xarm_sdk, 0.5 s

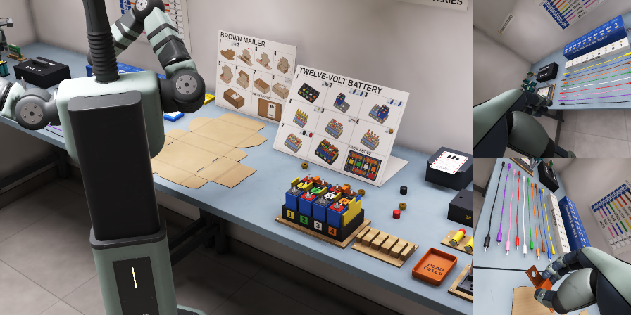R 438 55 163, 0 -1 -100, 100 0 0, 13, tips 13 26 104, 20 52 105, 6 53 105, -8 36 47. L 435 361 399, 0 0 -100, -100 0 0, 81, tips 13 10 103, 18 -89 104, 3 -89 105, -11 -90 102. Base. Camera -1601 -158 1087, 86 -9 -50, -14 -99 -6
right.set_servo_cartesian([437.7, 54.6, 163.2, -180.0, 0.4, 89.9])
right.set_gripper_position(142)
right.move_thumb(13.3, 26.5, 104.3)
right.move_index(19.7, 52.0, 104.6)
right.move_middle(5.5, 53.1, 105.3)
right.move_ring(-8.2, 35.9, 47.5)
left.set_servo_cartesian([435.4, 360.7, 399.5, 179.8, -0.2, -90.0])
left.set_gripper_position(850)
left.move_thumb(12.6, 10.3, 103.3)
left.move_index(17.7, -89.0, 104.3)
left.move_middle(3.4, -89.5, 105.3)
left.move_ring(-10.5, -90.1, 102.1)
base.move(0.0, 0.0, 0.0)

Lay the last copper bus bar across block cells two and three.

right.set_servo_cartesian([437.2, 52.5, 164.2, -180.0, 0.0, 89.9])
right.set_gripper_position(0)
right.move_thumb(11.3, 36.5, 101.3)
right.move_index(19.7, 50.0, 104.6)
right.move_middle(5.3, 46.2, 102.4)
right.move_ring(-8.1, 35.1, 47.9)
left.set_servo_cartesian([434.3, 359.1, 400.5, 179.9, -0.1, -90.0])
base.move(-70.9, -70.6, -8.1)
